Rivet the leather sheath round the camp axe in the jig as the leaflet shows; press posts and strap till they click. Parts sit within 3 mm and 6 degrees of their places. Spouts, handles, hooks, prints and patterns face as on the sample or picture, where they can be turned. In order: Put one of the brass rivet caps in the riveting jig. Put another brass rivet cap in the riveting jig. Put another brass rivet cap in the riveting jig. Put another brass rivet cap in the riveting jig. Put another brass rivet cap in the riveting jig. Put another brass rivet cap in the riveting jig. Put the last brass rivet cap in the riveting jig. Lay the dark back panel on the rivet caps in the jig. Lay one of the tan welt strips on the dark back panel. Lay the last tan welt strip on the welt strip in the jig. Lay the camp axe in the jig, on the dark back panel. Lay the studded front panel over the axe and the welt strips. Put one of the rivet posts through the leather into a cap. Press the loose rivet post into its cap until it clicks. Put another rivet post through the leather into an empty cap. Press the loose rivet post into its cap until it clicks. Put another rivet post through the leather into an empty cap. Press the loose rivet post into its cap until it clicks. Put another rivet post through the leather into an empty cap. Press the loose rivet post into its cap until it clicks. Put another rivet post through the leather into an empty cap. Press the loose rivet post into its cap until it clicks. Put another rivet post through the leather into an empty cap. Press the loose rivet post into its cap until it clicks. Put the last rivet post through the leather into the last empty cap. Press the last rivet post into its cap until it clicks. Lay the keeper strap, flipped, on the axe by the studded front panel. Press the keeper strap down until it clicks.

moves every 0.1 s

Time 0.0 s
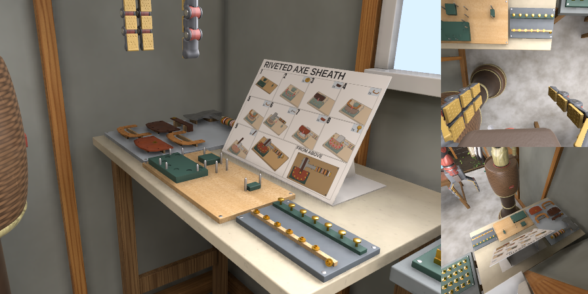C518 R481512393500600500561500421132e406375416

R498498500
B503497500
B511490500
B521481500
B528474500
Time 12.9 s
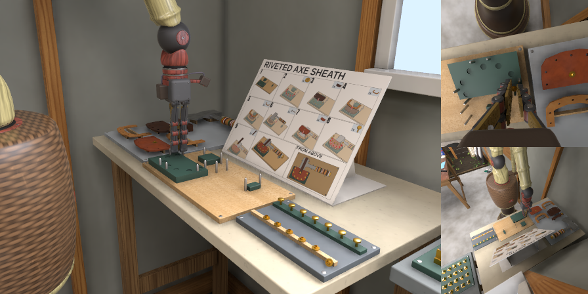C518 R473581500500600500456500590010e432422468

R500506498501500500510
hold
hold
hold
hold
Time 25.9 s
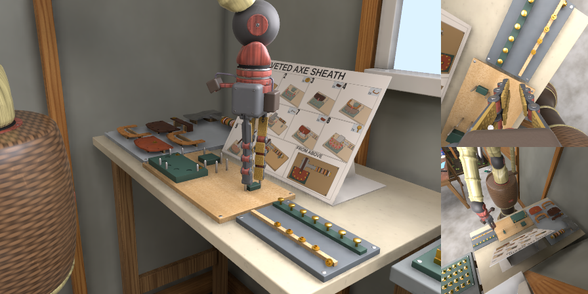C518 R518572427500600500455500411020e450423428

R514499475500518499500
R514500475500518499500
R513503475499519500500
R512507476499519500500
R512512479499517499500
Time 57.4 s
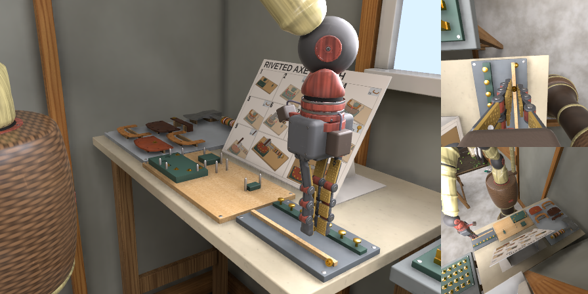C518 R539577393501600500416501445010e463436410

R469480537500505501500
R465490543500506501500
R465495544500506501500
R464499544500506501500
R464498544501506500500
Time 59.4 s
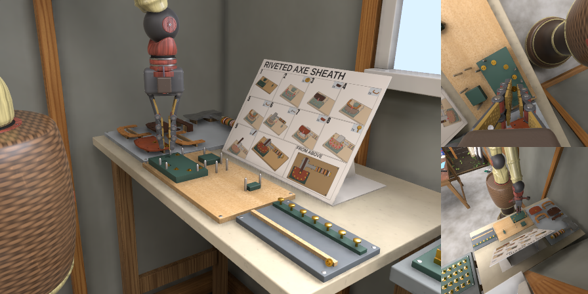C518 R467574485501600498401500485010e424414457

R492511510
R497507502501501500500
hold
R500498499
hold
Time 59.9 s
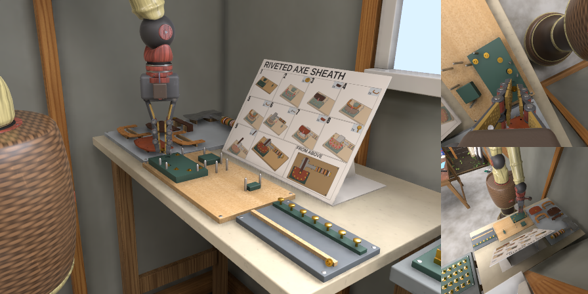C518 R465577488500600499401500486010e425416459

hold
hold
R501500498
hold
hold
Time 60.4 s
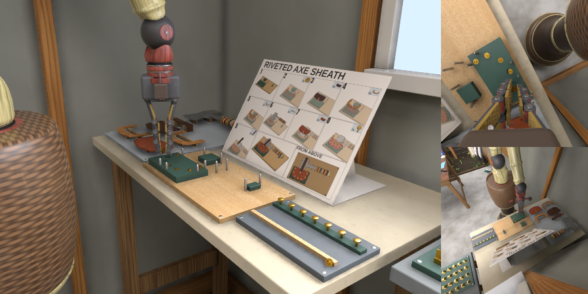C518 R466578488500600499401500486010e425416460

hold
R500502499501500500500
R500505499
R500510499
R501512499
R500510499
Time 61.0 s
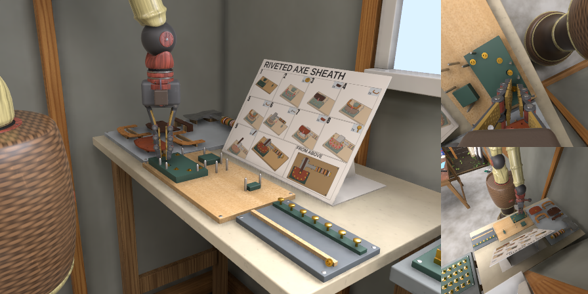C518 R466582488500600500401500486010e428419461

R499505499500500500510
R499501499
Re509500504
R500499499
hold
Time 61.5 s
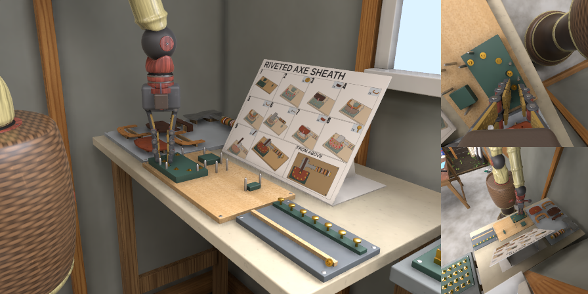C518 R466584488500600500401500486017e430420463

hold
hold
hold
R500493499
R500485498
R503477494
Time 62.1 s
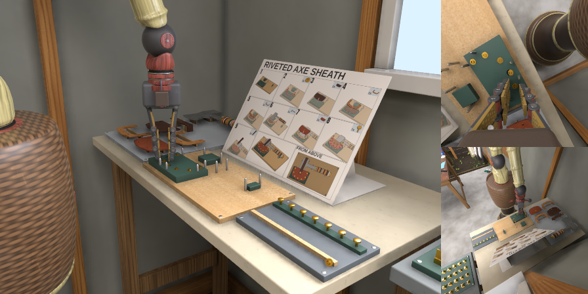C518 R466582488500600500401500486020e428418461

R508474487501499500507
R518478475501498500500
R527485464500496501500
R533493457499495501500
R535497454499494500500
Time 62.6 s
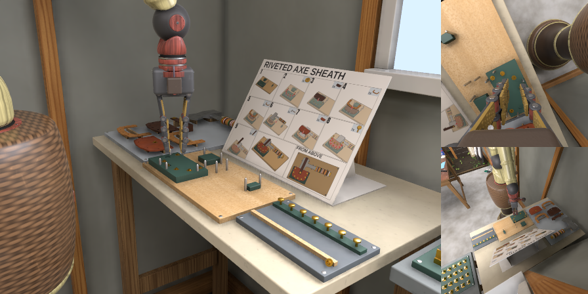C518 R474572476500600501402500481024e428413450

R535499453499494499500
R534499453499494499500
R534499454499494499500
R534500453499494500500
R535499453499494500500
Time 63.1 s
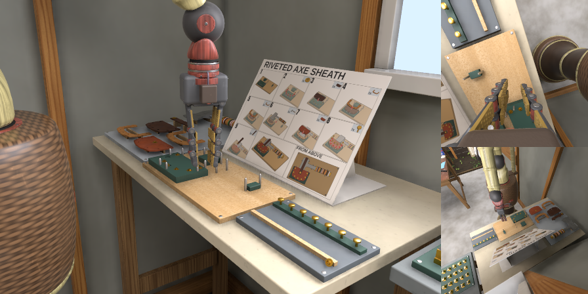C518 R493572451500600501404500471027e438416438

R536499454499494499500
R535499454499494499500
R534499454499494499500
R534499454499494499500
R534499454499494499500
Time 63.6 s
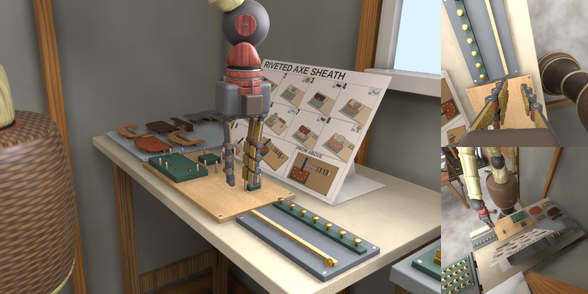C518 R514572424499600501409500460027e448422426

R534500455499494499500
R534499455499494499500
R534499454499494499500
R534499454499494499500
R534501455499494499500
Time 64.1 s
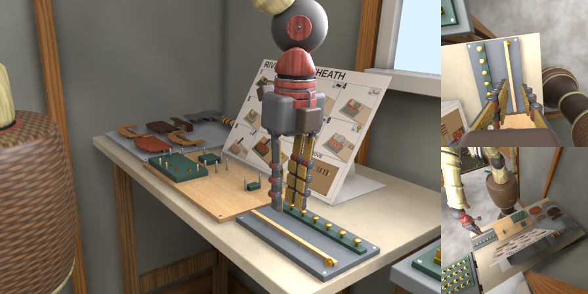C518 R532572399500600501414500450027e458431413

R533504457499495499500
R527512463499496499500
R520519472499497499500
R510520485499498499500
R503515495499499499500
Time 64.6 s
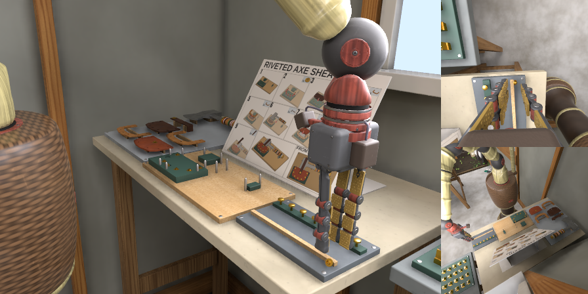C518 R546580382499600501417500444027e468444404

R499507500
hold
hold
hold
hold
hold
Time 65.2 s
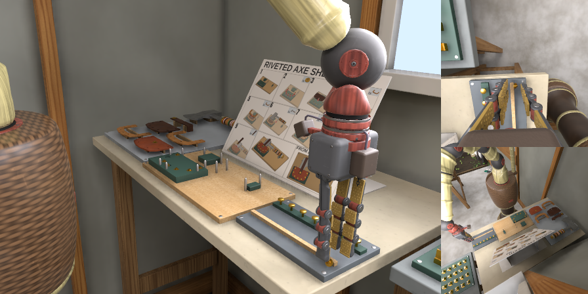C518 R546582381500600500417500444027e469445404

R498498501
R498497502
hold
hold
R498499500
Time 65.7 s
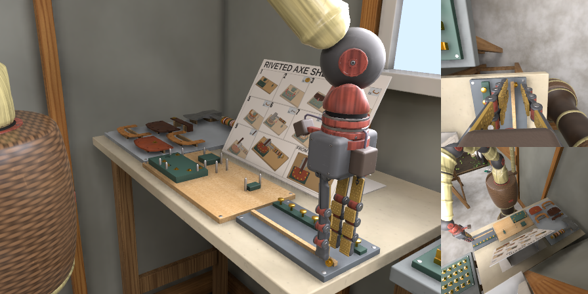C518 R546582382500600500417500444027e468445404

hold
R498500500
R499502501
R500506501
R500510501
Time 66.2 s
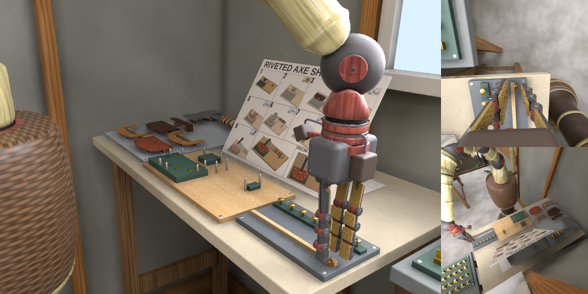C518 R546584382500600500417500444027e469446404

R500510501
R501505502500500500500
R502501503
R503500503
R502500502
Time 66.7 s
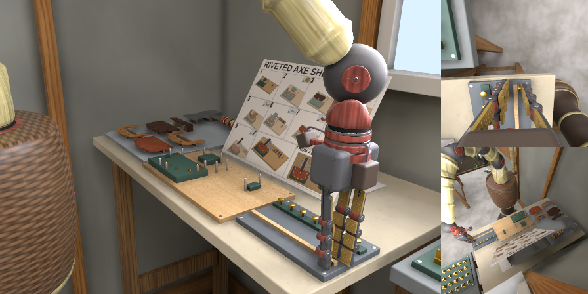C518 R547587383500600500417500444027e471449404

hold
R500500501
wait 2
R500498501
R500496501
R500494501
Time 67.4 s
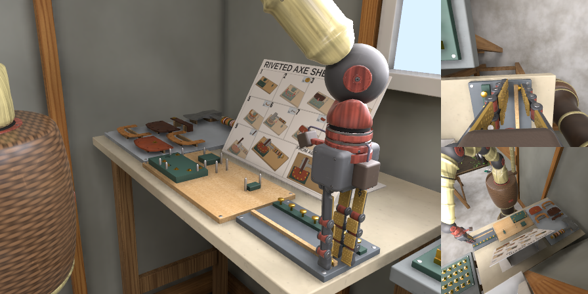C518 R547587383499600500417500444028e471449404

R500493501
R500493502
R500493501
R501493501
R502494501
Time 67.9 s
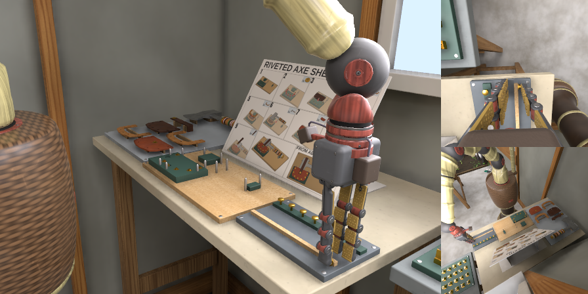C518 R547585383499600500417499444028e471448404

R502496502
R502497502
R503498503
R504498503
R505499504
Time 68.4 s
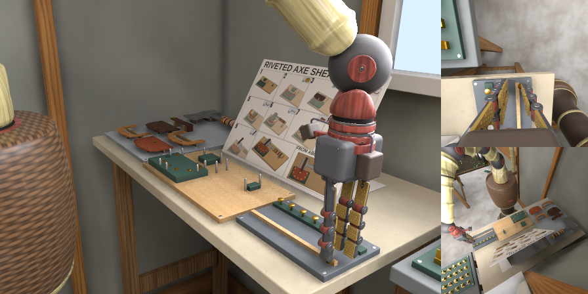C518 R548584384499600500417499444028e471448405

R505500504
R502501503
hold
R498498501
R498496501500500499493
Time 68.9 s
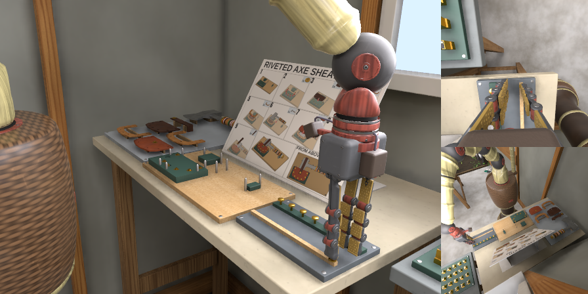C518 R550584385500600500417499444027e472448405

R495495499
R492495496
R491497494
R491499495
R494499497
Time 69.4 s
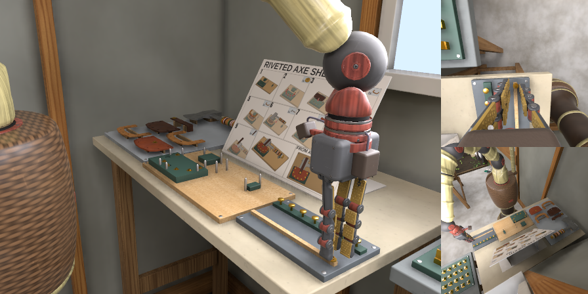C518 R547583383500600500417500444020e470446404

hold
hold
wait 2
R498500499
R498502498
R498504498
